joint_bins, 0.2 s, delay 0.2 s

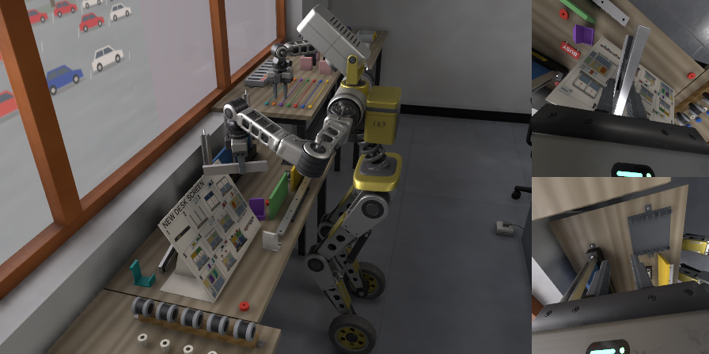R joints 121 62 -114 106 -75 90 -49, 419 -300 281, 1 0 -100, -100 0 -1, 34. L joints 100 89 -80 111 -79 108 44, 329 423 305, -1 -5 -100, -35 93 -5, 19. Torso joints 375. Base. Camera -208 1697 1055, 29 -82 -50, -95 -31 -4

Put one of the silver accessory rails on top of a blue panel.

128 128 128 128 128 128 128 80 146 101 116 119 138 127 100 0 128 128 128 128
